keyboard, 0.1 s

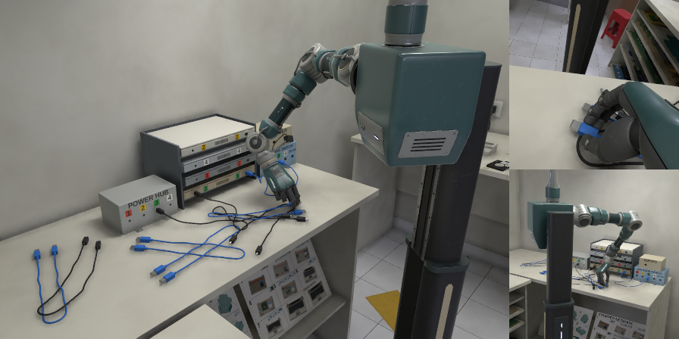R 118 612 1205, 30 95 12, 38 0 -93, 10, tips 15 35 124, 24 61 125, 6 60 125, -10 43 56, -22 41 51. Base. Camera 639, 0 38 92, 100 1 0

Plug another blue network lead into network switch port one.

> d1 r11 w6 q5 j1 x10 thumb 0 -2 1
